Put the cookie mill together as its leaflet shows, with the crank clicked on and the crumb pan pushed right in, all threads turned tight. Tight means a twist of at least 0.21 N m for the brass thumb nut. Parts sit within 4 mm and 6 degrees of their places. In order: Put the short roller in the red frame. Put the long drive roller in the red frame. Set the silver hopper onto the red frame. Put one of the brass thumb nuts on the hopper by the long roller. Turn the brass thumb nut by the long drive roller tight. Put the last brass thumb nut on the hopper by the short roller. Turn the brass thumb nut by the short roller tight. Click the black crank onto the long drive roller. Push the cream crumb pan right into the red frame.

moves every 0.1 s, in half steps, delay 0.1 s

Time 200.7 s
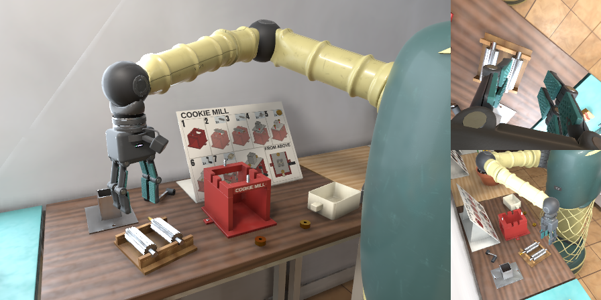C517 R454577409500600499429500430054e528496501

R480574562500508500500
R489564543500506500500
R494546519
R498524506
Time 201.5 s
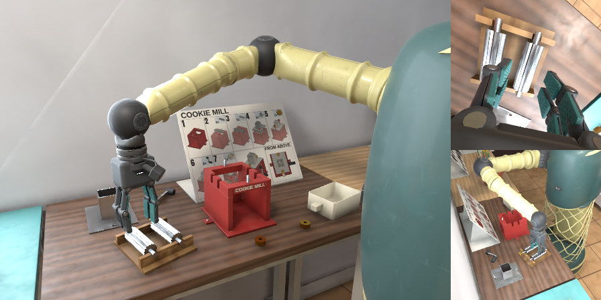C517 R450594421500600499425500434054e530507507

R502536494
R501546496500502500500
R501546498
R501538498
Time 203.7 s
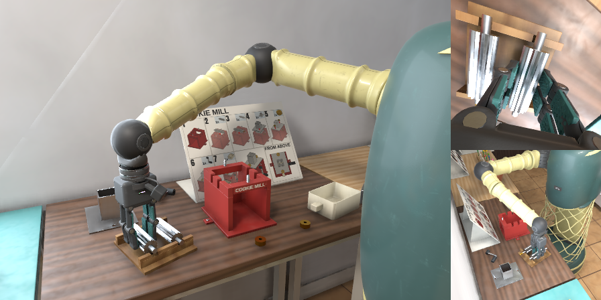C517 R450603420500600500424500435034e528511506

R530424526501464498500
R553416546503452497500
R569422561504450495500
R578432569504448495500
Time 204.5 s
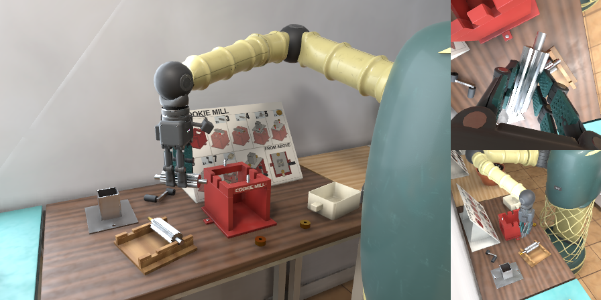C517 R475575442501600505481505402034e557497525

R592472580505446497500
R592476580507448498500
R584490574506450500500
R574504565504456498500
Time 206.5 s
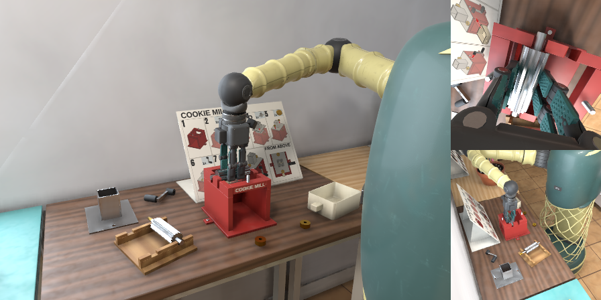C517 R505585469498599510545510411034e595508542

hold
R500500500
hold
hold
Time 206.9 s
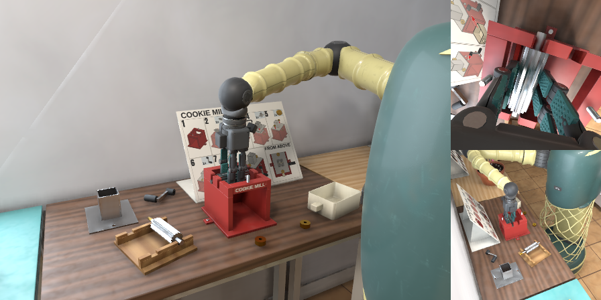C517 R505587469498599510544510411034e595510543

R500502500500500500510
R500502500500500500506
hold
hold
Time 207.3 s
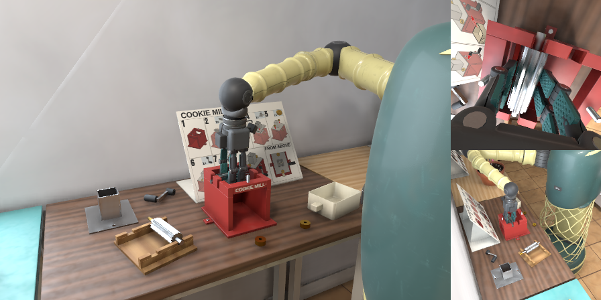C517 R505587469497599510544510411040e596510543

hold
hold
R500480497
R500460494
R496448489500506500500
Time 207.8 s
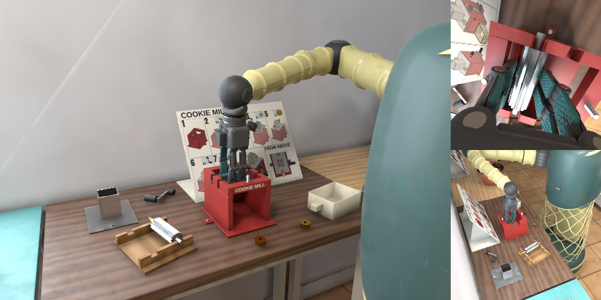C517 R505583469497599510544510411040e596508542

R489448482500516500514
R465462464498534499500e445478484
R437478445496550499500e409482473
R425496434493558499500
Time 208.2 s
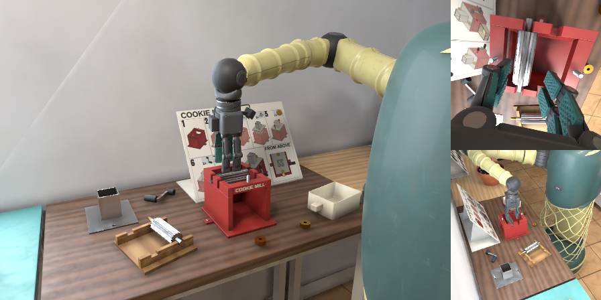C517 R497574461500600509521509403054e584502538

R423504433494560500500
R423510433496560502500
R423518433495560503500
R425526434495560503500
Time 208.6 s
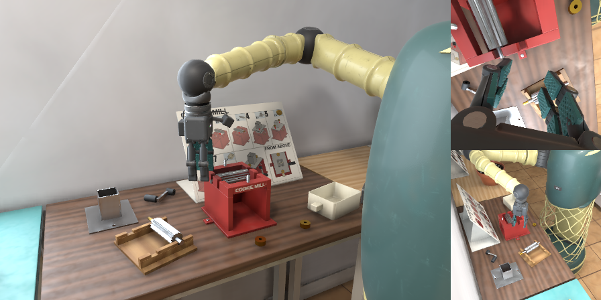C517 R481577446503600505475505403054e562499528

R426534438495560503500e419516459
R431546442495560506500e428522461
R442556451495558506500e438524464
R464558468496544505500e460530481
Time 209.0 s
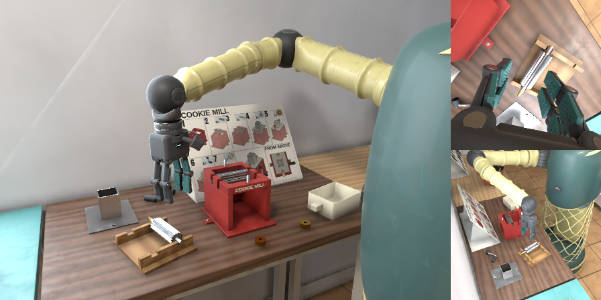C517 R467585434502600501438502421054e549502521

R483552486499528504500
R495530496
R500508500
hold
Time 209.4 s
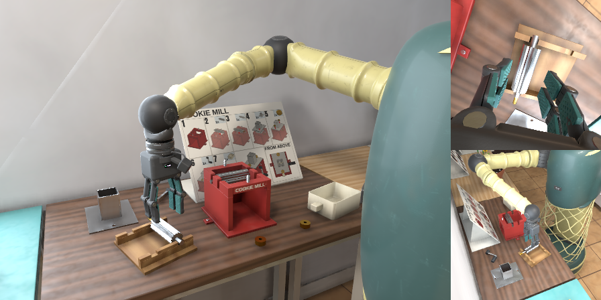C517 R463593431500600500425500434054e542506517

R500500500500500500500
R500504500
R500518503500502500500
R500534506
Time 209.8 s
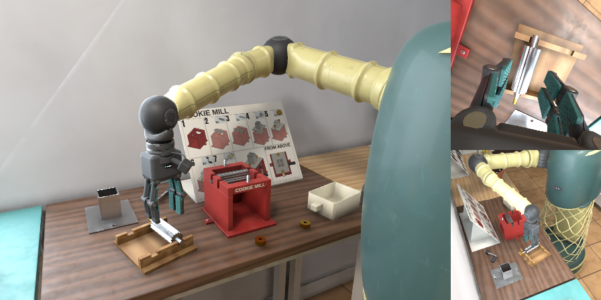C517 R463594431500600500425500434054e542507518

R499544504500502500500
R500546500
R500538500
R500526500
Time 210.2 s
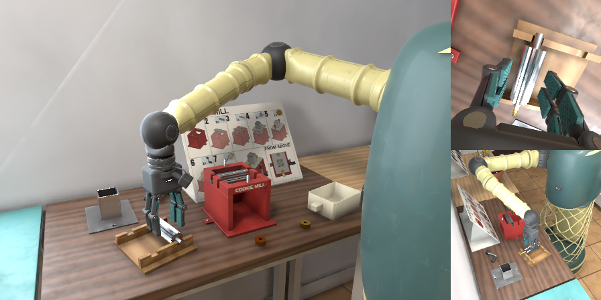C517 R464604432501600500424500435054e541511518

R501512498
R501504498
hold
R500500500500500500490
hold
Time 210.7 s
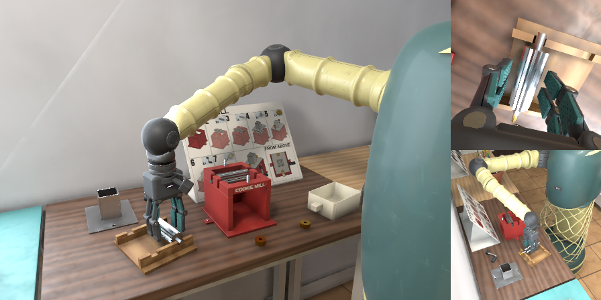C517 R464606432500600500424500435054e541513518

hold
hold
R500500500500500500460
R500500500500500500460
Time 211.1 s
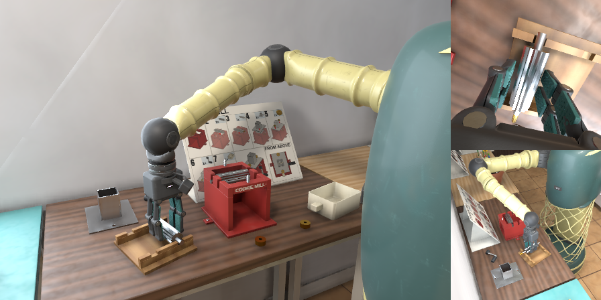C517 R464606432500600500424500435041e541513518

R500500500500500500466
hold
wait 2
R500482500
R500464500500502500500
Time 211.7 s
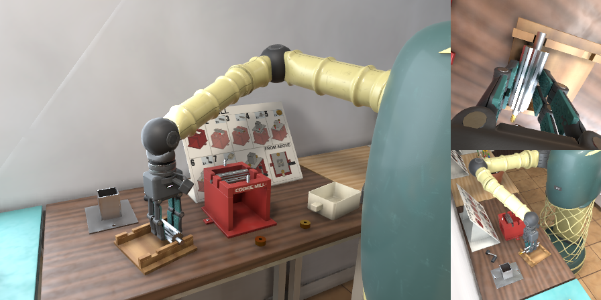C517 R464606432500600500424500435034e541513518

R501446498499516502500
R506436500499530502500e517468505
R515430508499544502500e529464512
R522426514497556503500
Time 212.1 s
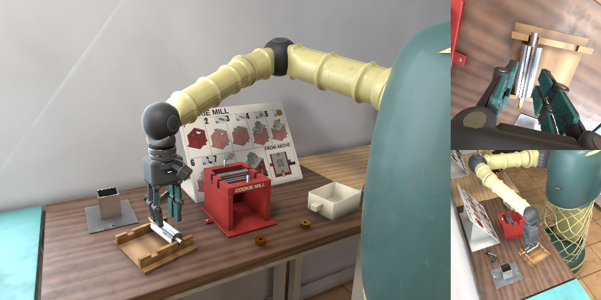C517 R464596432499600499417499444035e543507518

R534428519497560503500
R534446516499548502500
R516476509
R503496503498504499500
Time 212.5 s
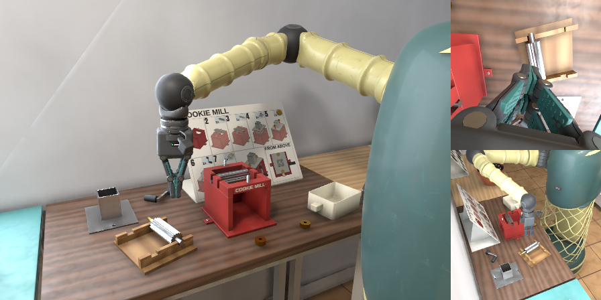C517 R470581436496600499402496482000e553497522

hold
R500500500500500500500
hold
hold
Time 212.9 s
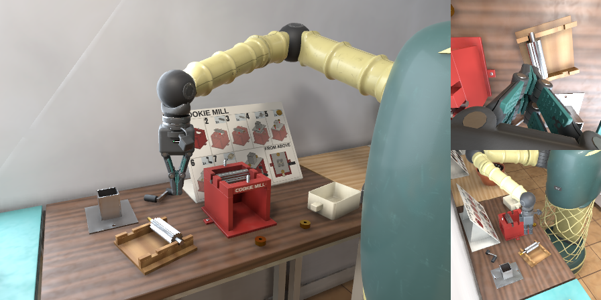C517 R471580436496600499401496484000e554497523

R487514491501476498540 B500500500
R475526480503454497540
R469536478503444497540
R472540481503442497540
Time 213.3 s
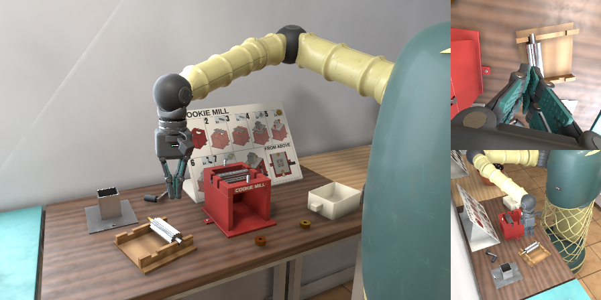C517 R468583434498600499406497467012e550499521

R482542487503452497517
R491540492501466498500
R495524496502482501500
hold
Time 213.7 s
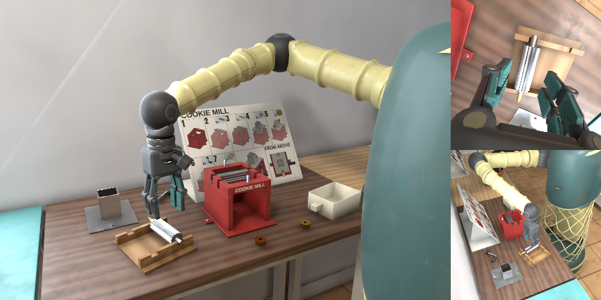C517 R464592431500600500423500436054e543505518

R501500498500498500500
R500500500
hold
R500502500
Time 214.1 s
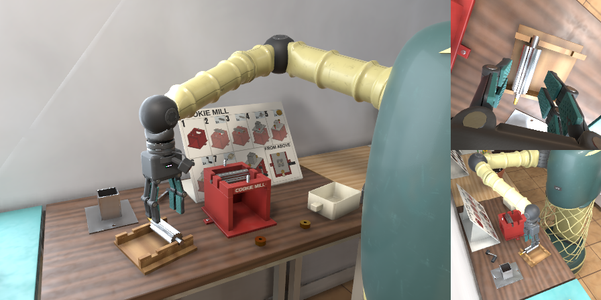C517 R464594431500600500425500433054e542506517

R500516500
R499534502
R497544503e493530502
R499546502
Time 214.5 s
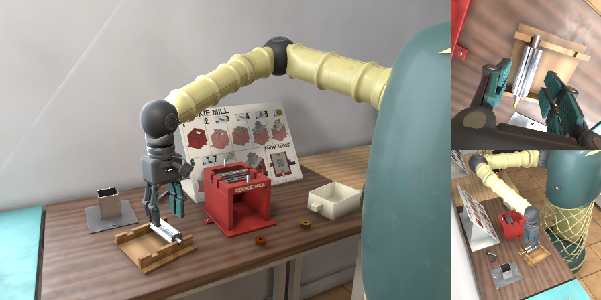C517 R464597431500600500425500433054e542508517

R500538500
R498526499
R501514498
hold
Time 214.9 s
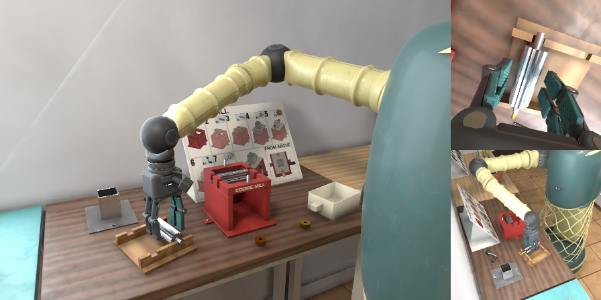C517 R463606431500600500425500433054e540513517

R500498500
R498498499500500500490
hold
hold
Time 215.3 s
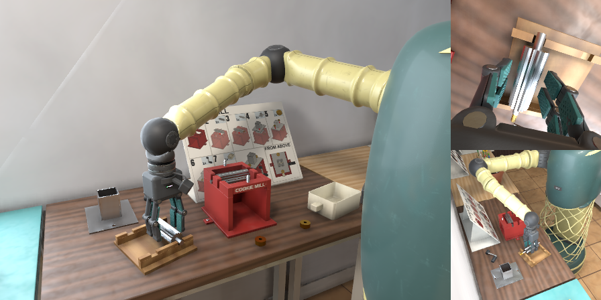C517 R463606431500600500425500434054e540513517

R500500500
R500500500500500500460
R500500500500500500460
R500500500500500500466
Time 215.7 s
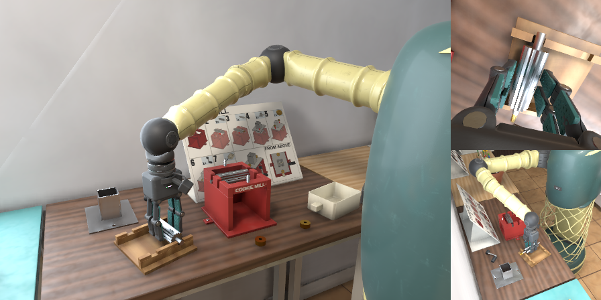C517 R463606431500600500425500434034e540513517

hold
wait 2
R500482500
R501464498500502500500
R503446500499516502500
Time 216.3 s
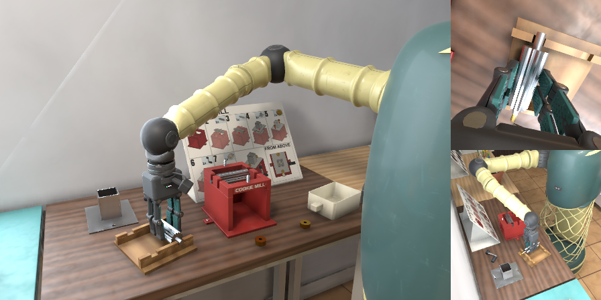C517 R463605432500600500425500434034e541512518

R506436502499530502500
R515426508499544502500
R524422513497556503500e539456516
R534424519497560503500e551460524
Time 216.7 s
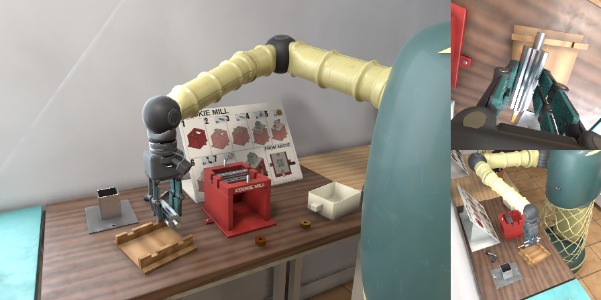C517 R465590433498600499410498456034e547502520

R544430525497562503500
R552440529500560503500
R557448532500560503500
R563456534500562503500
